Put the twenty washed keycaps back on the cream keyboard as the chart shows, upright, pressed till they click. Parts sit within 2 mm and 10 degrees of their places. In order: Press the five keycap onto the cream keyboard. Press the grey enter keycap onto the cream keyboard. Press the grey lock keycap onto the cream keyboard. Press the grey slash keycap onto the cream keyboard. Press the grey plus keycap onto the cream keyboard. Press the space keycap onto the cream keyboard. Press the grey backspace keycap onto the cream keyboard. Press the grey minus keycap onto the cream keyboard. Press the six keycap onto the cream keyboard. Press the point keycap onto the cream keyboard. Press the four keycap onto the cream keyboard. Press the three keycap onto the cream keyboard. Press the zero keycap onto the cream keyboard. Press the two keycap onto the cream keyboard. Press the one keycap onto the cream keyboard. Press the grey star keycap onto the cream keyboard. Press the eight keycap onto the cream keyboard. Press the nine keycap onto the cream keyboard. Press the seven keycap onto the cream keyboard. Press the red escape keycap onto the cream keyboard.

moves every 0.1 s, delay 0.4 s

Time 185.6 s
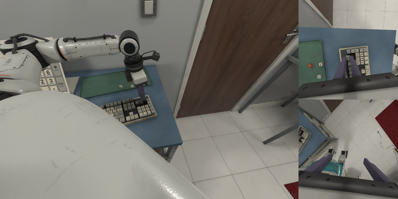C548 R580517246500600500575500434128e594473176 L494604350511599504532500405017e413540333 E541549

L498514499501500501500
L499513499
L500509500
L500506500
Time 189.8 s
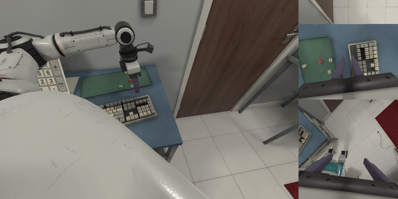C548 R580517246500600500575500434128e595473176 L481601364507600502531500405025e409538331 E541549

L473515523500501503500
L483516514
L492515507
L497508503501500501500
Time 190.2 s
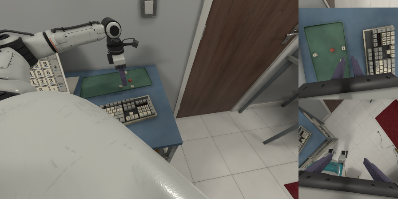C548 R580517246500600500575500434128e595473176 L464604378502600500530499405025e406537329 E541549

hold
hold
hold
hold
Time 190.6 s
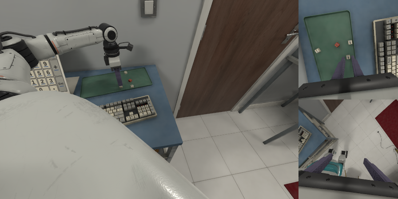C548 R580517246500600500575500434128e595473176 L459609382500600500529500404025e406538329 E541549

L500510500500499500500
L500518500500498500500
L500517500
L500510501
L500506500
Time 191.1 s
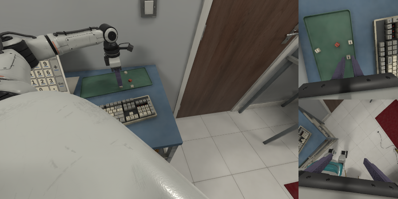C548 R580517246500600500575500434128e595473176 L459610382500600500530501404025e406538329 E541549

L500503500500500500484
hold
hold
hold
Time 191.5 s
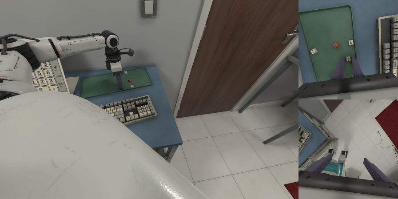C548 R580517246500600500575500434128e595473176 L459616382500600500531500405025e407539329 E541549

L500499500
L500490500
L500480500500501500500
L502477497500508500500
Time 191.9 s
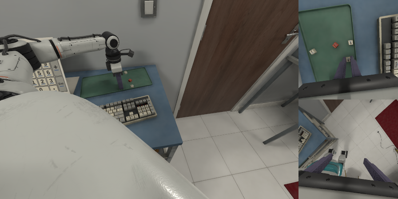C548 R580517246500600500575500434128e595473176 L459616382500600500531500405017e407539329 E541549

L506480493500515500500
L512482486500521500500
L518483480499526500500
L522487475499529500500
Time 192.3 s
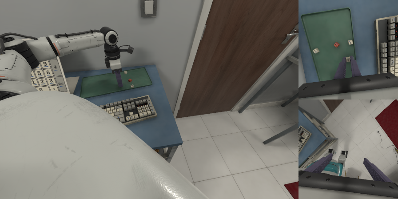C548 R580517246500600500575500434128e595473176 L459610382500600500526500404017e406538329 E541549

L524491472500531500500e503497503
L525495470500532500500
L526497470499531500500
L526499470499531500500
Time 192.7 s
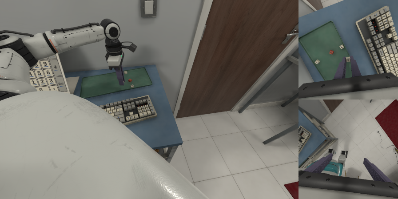C548 R580517246500600500575500434128e595473176 L466602374500600500489500401017e406537329 E541549

L525500471499531500500
L525502470499531500500
L525503471499530500500
L522505475500527500500
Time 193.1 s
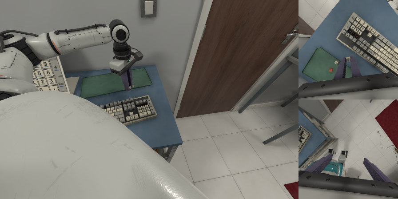C548 R580517246500600500575500434128e595473176 L478601361500600501443500418017e409538331 E541549

L518507479500523499500
L512508485499516499500
L507507492499510500500
L503504497500506500500
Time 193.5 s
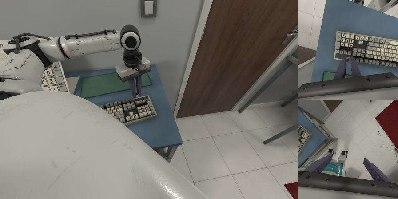C548 R580517246500600500575500434128e594473176 L488602348499600501413500451017e415541335 E541549

hold
hold
hold
L500505499
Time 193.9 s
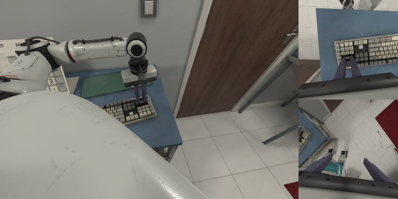C549 R580517246500600500575500434128e595473176 L492605344500600500405500468017e418543336 E541549

L501509499
L501509499
L500508500
L500505500
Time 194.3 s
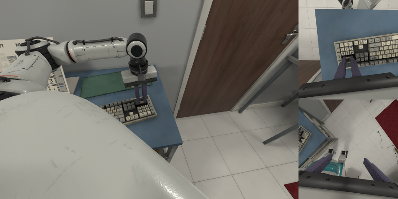C548 R580517246500600500575500434128e595473176 L492606344500600500405500468017e417543336 E541549

L500503500500500500510
L500501500500500500506
hold
hold
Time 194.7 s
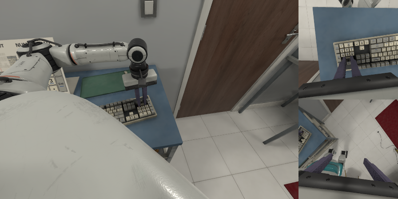C548 R580517246500600500575500434128e595473176 L492609344500600500405500468017e418544336 E541549

hold
L500499501
L500497501500500500483
hold
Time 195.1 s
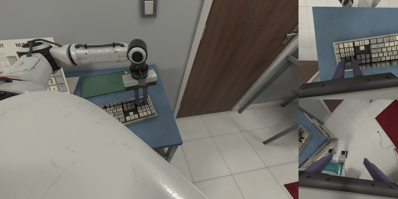C548 R580517246500600500575500434128e595473176 L492609344500600500405500468023e418544336 E541549

hold
hold
L499501500
L499505500
L500509500e499499500
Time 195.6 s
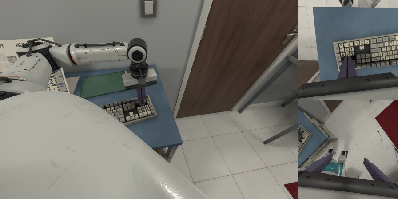C548 R580517246500600500575500434128e595473176 L492609344500600500405500468002e418544336 E541549

L500508500
hold
hold
L500494500499500500495
L499482502500500500523
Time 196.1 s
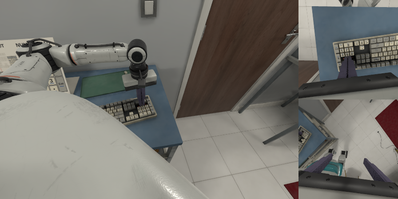C548 R580517246500600501575500434128e595473176 L492609344500600500405500468002e417543336 E541549

L495478512
L490484524
L485491538
L481496548
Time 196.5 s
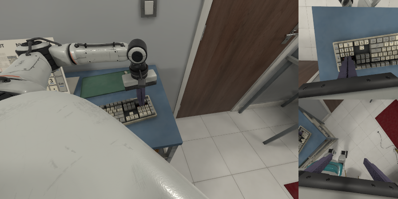C549 R580517246500600500575500434128e595473176 L492607344500600500405500468002e417542336 E541549

L478500554500499500500
L477504555
L480511549
L484517539
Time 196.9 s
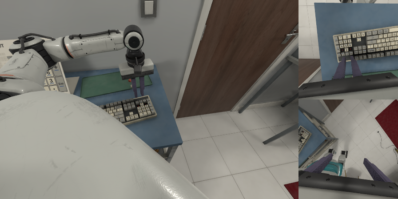C548 R580517246500600500575500434128e595473176 L487601357500600500405500468025e415540335 E541549

L490518525
L496516513
L498510505
hold
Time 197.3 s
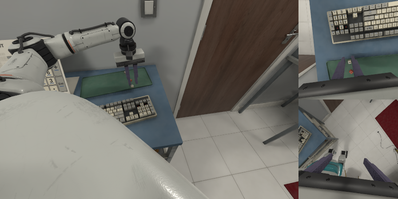C548 R580517246500600500575500434128e595473176 L477604379500600499406500467025e417541336 E541549

hold
L501500500500500500500
hold
hold
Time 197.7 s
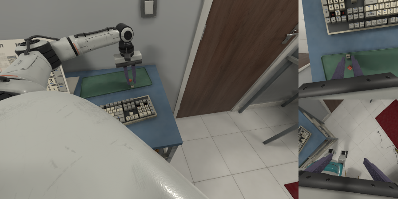C548 R580517246500600500575500434128e595473176 L475610384500600500406500467025e417542336 E541549

L500508501
L500516501
L500516501
L500511500
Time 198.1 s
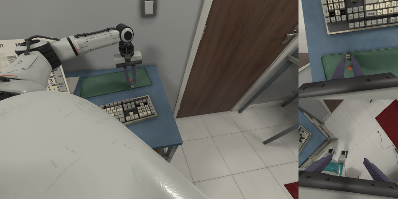C548 R580517246500600500575500434128e595473176 L475610384500600500406500467025e418542336 E541549

L500506500
L499503500500500500484
hold
hold
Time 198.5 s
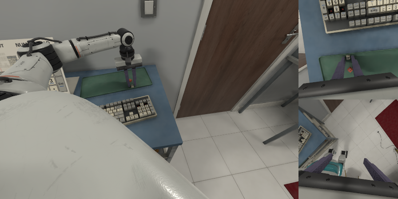C549 R580517246500600500575500434128e595473176 L475615384500600500406500467025e418544336 E541549

hold
hold
hold
L500498500
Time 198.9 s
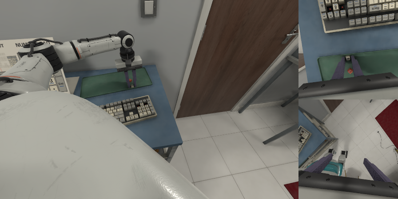C548 R580517246500600500575500434128e595473176 L475616384500600500406500467017e418544336 E541549

L500489500e499492501
L501480499500501500500e499491501
L502479497500507500500
L504482494500515500500
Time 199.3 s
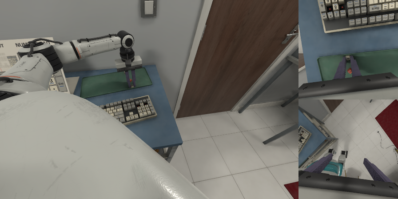C548 R580517246500600500575500434128e595473176 L475616384500600500406500467017e418544336 E541549

L508482487500522500500
L511483480500527500500
L514487475500530500500
L516490472499531500500
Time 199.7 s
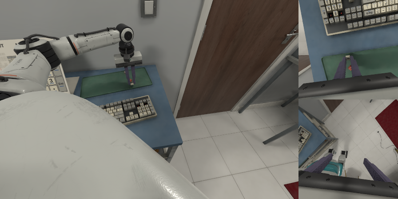C548 R580517246500600500575500434128e595473176 L476608383500600500402500478017e417541336 E541549

L518494471499532500500
L518496470500532500500
L517499470500531500500
L517500470499531500500
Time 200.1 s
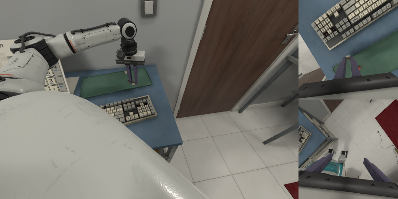C548 R580517246500600500575500434128e595473176 L482602373500600500403500522017e417540336 E541549

L517502470499532500500
L517504471499531500500
L515505474499527500500e509501504
L512506479500523500500
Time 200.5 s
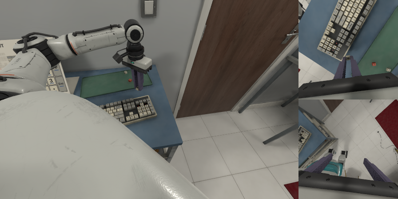C548 R580517246500600500575500434128e595473176 L490601359500600501425500566017e419541337 E541549

L508507486500517500500
L505508492499511500500
L502504496499505500500
L500501499
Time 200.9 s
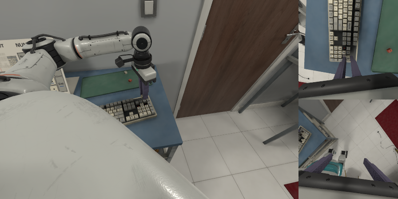C548 R580517246500600500575500434128e595473176 L496603348500600501458499591017e422542338 E541549

L500500500
hold
hold
L501502500501501500500
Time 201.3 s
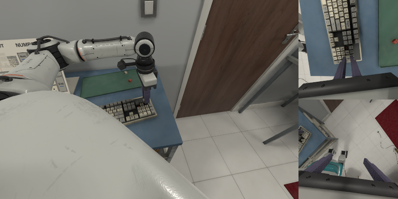C548 R580517246500600500575500434128e595473176 L498605346500600500468500595017e423543339 E541549

L502504500
L501505500
L500506500
L500507500
L500507500
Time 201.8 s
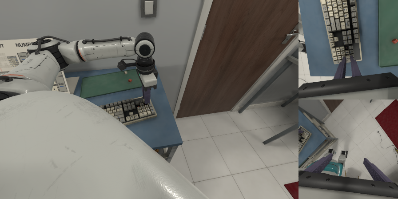C548 R580517246500600500575500434128e595473176 L498606346500600500469500595017e424543339 E541549

L500505500500500499500
L500503500500500499510
L500501501500500500505
hold
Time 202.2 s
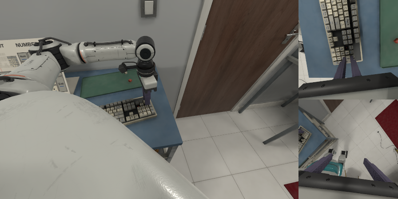C548 R580517246500600500575500434128e595473176 L498609346500600500469500595017e424544338 E541549

hold
hold
hold
hold
